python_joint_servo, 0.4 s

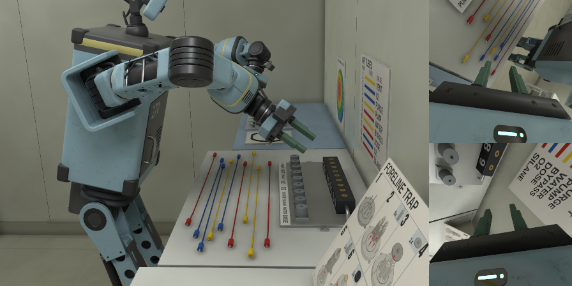R joints 125 40 -124 122 36 -76 -31, 544 -223 210, 80 -19 -58, 53 68 50, 40. L joints 113 78 -98 107 128 -89 -31, 354 341 222, -26 -53 -81, -79 -37 50, 40. Torso joints 492. Base. Camera 461 -1526 570, -12 96 -26, 99 11 -5
right.servo_j([2.176, 0.702, -2.156, 2.134, 0.635, -1.329, -0.546])
right.gripper.move(0.040)
left.servo_j([1.974, 1.362, -1.716, 1.859, 2.242, -1.551, -0.543])
left.gripper.move(0.040)
torso.move(0.492)
base.move(0.000, 0.000, 0.000)

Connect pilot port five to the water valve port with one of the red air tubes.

right.servo_j([2.183, 0.665, -2.193, 2.068, 0.917, -1.569, -0.517])
left.servo_j([2.025, 0.964, -1.851, 1.816, 1.992, -1.698, -0.510])
torso.move(0.494)
